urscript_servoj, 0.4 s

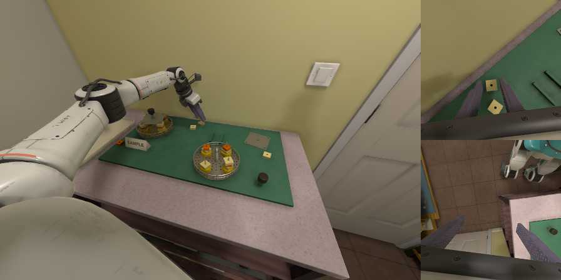R joints 147 52 -121 98 -55 103 -140, 399 -300 263, 0 0 -100, 0 100 0, 128. L joints 91 45 -93 43 -79 65 -21, 690 444 46, 42 -13 -90, -29 -96 0, 42. Torso joints 366. Base. Head 32 39. Camera 143 45 432, 66 41 -63, 52 -85 0
servoj([2.5735, 0.9069, -2.1059, 1.7075, -0.9656, 1.7981, -2.4368]) # right
rq_move(0) # right
servoj([1.5929, 0.7859, -1.6152, 0.7493, -1.3779, 1.1368, -0.3693]) # left
rq_move(171) # left
set_torso([0.366])
set_base([0.000, 0.000, 0.0000])
set_head([0.5503, 0.6820])

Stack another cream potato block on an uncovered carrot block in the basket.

servoj([2.5722, 0.9060, -2.1061, 1.7061, -0.9657, 1.7978, -2.4375]) # right
servoj([1.5715, 0.7683, -1.6138, 0.7217, -1.3750, 1.1251, -0.3958]) # left
set_base([0.000, 0.000, -0.0001])
